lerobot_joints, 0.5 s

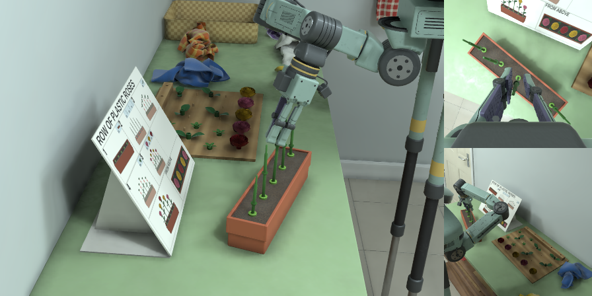R joints 3 109 -76 110 -89 95 -94, 556 396 196, 34 14 -93, 37 -93 -1, 22. Torso joints 610. Base. Camera 603 1711 806, 5 -89 -44, -100 -7 3
{"j1.pos": 3.4, "j2.pos": 108.6, "j3.pos": -75.8, "j4.pos": 109.9, "j5.pos": -89.0, "j6.pos": 94.7, "j7.pos": -93.8, "grip.pos": 18, "t1.pos": 610.0, "forward.pos": 0.0, "left.pos": 0.0, "turn_left.pos": 0.0}

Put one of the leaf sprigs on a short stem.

{"j1.pos": 0.0, "j2.pos": 111.2, "j3.pos": -75.3, "j4.pos": 96.9, "j5.pos": -84.4, "j6.pos": 98.9, "j7.pos": -97.8, "grip.pos": 28, "t1.pos": 609.9, "forward.pos": -0.1, "left.pos": 0.0, "turn_left.pos": 0.0}
